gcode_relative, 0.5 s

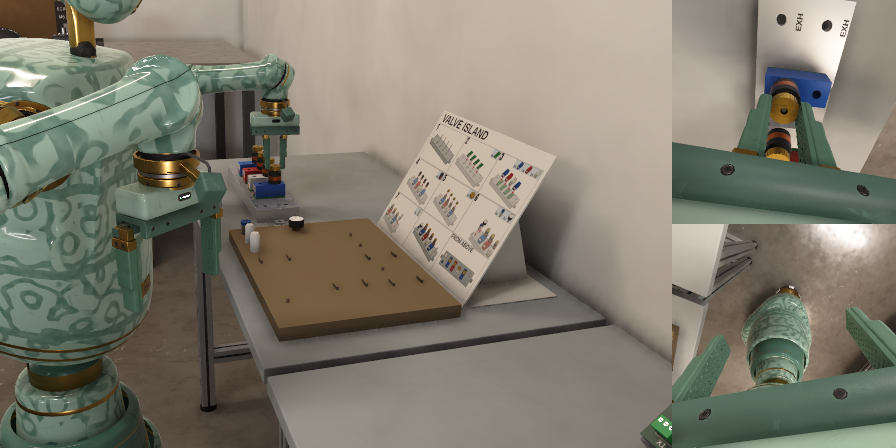R 311 -340 182, 0 0 -100, -50 -86 0, 110. L 302 536 90, 0 0 -100, -97 -26 0, 24. Base. Camera 531 -1057 520, -5 94 -34, 100 6 3

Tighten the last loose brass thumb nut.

T2 G91 G1 X0.0 Y0.0 Z0.0 A0.4 B-0.1 C-56.4 S0.1
